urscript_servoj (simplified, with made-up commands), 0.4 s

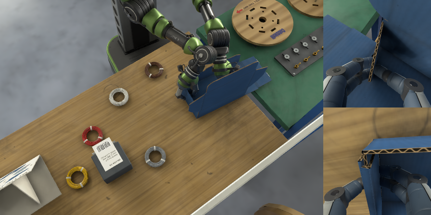R joints -23 32 62 -45 -101 -72, 648 -85 27, 16 -7 -98, -2 100 -7, 3, tips 0 -11 144, 12 9 144, -12 8 144. L joints -14 14 82 8 -43 116, 700 126 29, 55 35 -76, 52 -86 -2, 0, tips 0 1 141, 12 -11 145, -12 -13 146. Torso joints 615. Base. Camera 1121 -449 1217, -36 19 -91, 45 89 0
right: servoj([-0.3945, 0.5539, 1.0830, -0.7813, -1.7559, -1.2501])
right: rq_move(249)
right: set_thumb([0.000, -0.011, 0.144])
right: set_index([0.012, 0.009, 0.144])
right: set_middle([-0.012, 0.008, 0.144])
left: servoj([-0.2403, 0.2500, 1.4242, 0.1406, -0.7506, 2.0229])
left: rq_move(255)
left: set_thumb([0.000, 0.001, 0.141])
left: set_index([0.012, -0.011, 0.145])
left: set_middle([-0.012, -0.013, 0.146])
set_torso([0.615])
set_base([0.000, 0.000, 0.0000])

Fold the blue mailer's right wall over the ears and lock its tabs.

right: servoj([-0.4329, 0.6114, 0.8951, -0.8773, -1.7364, -1.1703])
right: rq_move(255)
right: set_thumb([0.000, 0.014, 0.129])
right: set_index([0.012, -0.009, 0.136])
right: set_middle([-0.012, -0.011, 0.134])
left: servoj([-0.2394, 0.2560, 1.4150, 0.1451, -0.7494, 2.0207])
left: set_thumb([0.000, -0.020, 0.128])
left: set_index([0.012, 0.008, 0.135])
left: set_middle([-0.012, 0.010, 0.135])
set_base([0.000, 0.000, -0.0004])
